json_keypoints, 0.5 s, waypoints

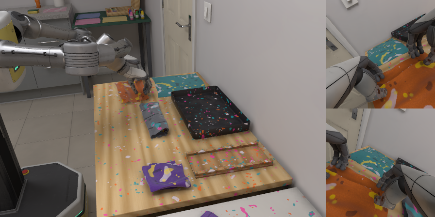R 648 -54 834, 4 16 -99, 100 2 5, 24, tips 15 30 135, 25 71 136, 7 71 136, -11 71 131. L 635 95 834, 5 -16 -99, -100 -1 -5, 27, tips 15 -29 134, 25 -72 135, 7 -72 135, -11 -73 131. Base. Camera 528 -1284 1427, 16 86 -49, 98 -20 -4
{"right": {"points": [643.1, -73.1, 952.6, 626.2, -54.6, 833.2, 670.4, -53.8, 835.2], "thumb": [15.2, 30.4, 134.6], "index": [25.1, 70.9, 135.7], "middle": [6.6, 70.9, 135.7], "ring": [-11.2, 71.5, 131.4]}, "left": {"points": [629.1, 113.9, 952.2, 611.3, 94.8, 832.7, 658.3, 95.4, 834.9], "thumb": [15.0, -29.2, 134.1], "index": [24.9, -72.3, 135.1], "middle": [6.8, -72.4, 135.1], "ring": [-11.1, -73.0, 131.1]}, "base": [0.0, 0.0, 0.000]}

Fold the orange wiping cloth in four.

{"right": {"points": [640.5, -73.0, 948.6, 622.0, -54.4, 829.2, 669.3, -53.7, 831.4], "thumb": [15.4, 28.6, 134.6], "index": [25.1, 72.5, 135.8], "middle": [6.6, 72.0, 136.0], "ring": [-11.1, 72.6, 131.5]}, "left": {"points": [626.5, 113.9, 948.2, 608.5, 94.9, 828.7, 656.0, 95.5, 830.9], "thumb": [14.8, -28.8, 134.0], "index": [24.9, -72.6, 135.1], "middle": [6.8, -72.7, 135.1], "ring": [-11.0, -73.3, 131.1]}, "base": [0.0, 0.1, 0.000]}
